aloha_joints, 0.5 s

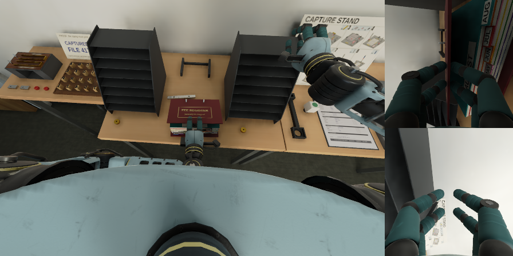R joints 22 83 -32 135 0 -49 84, 553 -299 334, 99 0 -17, 17 -1 99, 14, tips 19 -15 131, 19 15 131, -19 15 131, -19 -15 131. L joints 16 21 -89 118 -54 -96 84, 356 9 110, 94 4 -34, -34 -2 -94, 4, tips 19 8 127, 19 -12 130, -19 -11 131, -19 8 128. Torso joints 698. Base. Head 4 67. Camera 111 2 614, 39 3 -92, 6 -100 0
[0.286, 0.365, -1.553, 2.066, -0.943, -1.670, 1.474, 0.03, 0.019, 0.008, 0.127, 0.019, -0.012, 0.130, -0.019, -0.011, 0.131, -0.019, 0.008, 0.128, 0.391, 1.443, -0.564, 2.352, -0.009, -0.850, 1.472, 0.12, 0.019, -0.015, 0.131, 0.019, 0.015, 0.131, -0.019, 0.015, 0.131, -0.019, -0.015, 0.131, 0.698, 0.000, 0.000, 0.000, 0.063, 1.166]

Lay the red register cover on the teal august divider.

[0.265, 0.428, -1.587, 2.180, -1.015, -1.714, 1.441, 0.03, 0.019, 0.008, 0.127, 0.019, -0.013, 0.130, -0.019, -0.013, 0.131, -0.019, 0.008, 0.128, 0.392, 1.440, -0.564, 2.351, -0.007, -0.851, 1.469, 0.13, 0.019, -0.015, 0.131, 0.019, 0.015, 0.131, -0.019, 0.015, 0.131, -0.019, -0.016, 0.131, 0.698, 0.000, 0.000, 0.000, 0.063, 1.166]
